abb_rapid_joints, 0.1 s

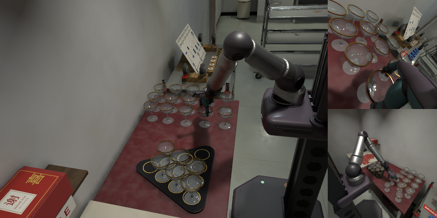R joints -40 53 -48 126 21 2 55, 437 -106 113, 0 0 -100, 43 -91 0, 75, tips 15 4 124, 24 94 126, 6 93 125, -10 40 60, -21 39 54. Torso joints 710. Base. Camera 242 1113 960, 28 -78 -56, -96 -27 -9
MoveAbsJ [-40.3,52.9,-47.7,125.5,20.7,1.9,54.5], vmax, fine, tool0;
g_MoveTo 74.9;
Set_thumb [15.5,3.7,124.5];
Set_index [23.6,94.2,126.0];
Set_middle [5.5,93.0,125.1];
Set_ring [-9.5,40.0,59.9];
Set_little [-20.9,39.4,54.3];
Set_torso [709.8];
Set_base [0.0,0.0,0.0];

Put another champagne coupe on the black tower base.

MoveAbsJ [-52.3,52.3,-52.6,126.2,22.0,7.6,56.9], vmax, fine, tool0;
g_MoveTo 60.2;
Set_thumb [16.1,23.3,124.0];
Set_index [22.6,85.2,126.9];
Set_middle [5.8,82.2,124.2];
Set_ring [-9.6,40.6,58.1];
Set_little [-20.9,40.4,52.7];
